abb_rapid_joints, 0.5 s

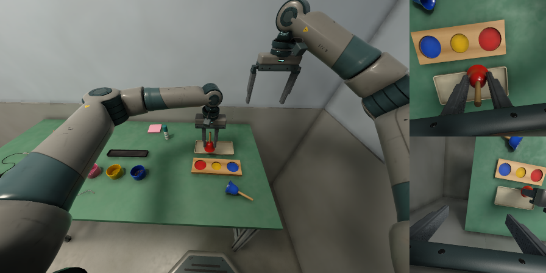R joints 97 32 -70 83 -87 115 -128, 662 -223 294, 0 0 -100, 0 100 0, 128. L joints 89 15 -91 91 90 -88 76, 607 -2 77, -1 0 -100, 0 100 0, 40. Torso joints 638. Camera 140 2 568, 73 3 -68, 4 -100 0
T_ROB_R: MoveAbsJ [97.4,32.4,-69.8,82.8,-86.6,114.7,-127.8], vmax, fine, tool0;
T_ROB_R: g_MoveTo 128.0;
T_ROB_L: MoveAbsJ [89.4,14.9,-91.4,91.0,89.8,-88.4,76.0], vmax, fine, tool0;
T_ROB_L: g_MoveTo 39.7;
Set_torso [637.8];

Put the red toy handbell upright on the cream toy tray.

T_ROB_R: MoveAbsJ [97.2,32.6,-69.8,83.1,-86.6,114.5,-127.7], vmax, fine, tool0;
T_ROB_L: MoveAbsJ [86.4,9.3,-93.4,78.2,87.3,-85.2,69.0], vmax, fine, tool0;
T_ROB_L: g_MoveTo 30.1;
Set_torso [640.7];
